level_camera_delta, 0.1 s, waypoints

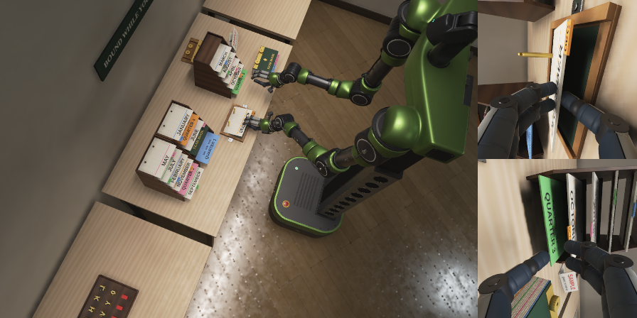R 210 1625 1063, -85 42 32, -39 -91 15, 18, tips 0 -18 145, 12 17 147, -12 17 147. L 167 1684 828, -86 39 32, 37 92 -13, 3, tips 0 11 145, 12 -9 146, -12 -9 146. Base. Camera 1723, 7 94 35, 100 -7 0

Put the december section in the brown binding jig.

R499500500500500500501t500500501i500500500m500500500 L520490480499500500508t500507500i500493500m500493500 B501500500
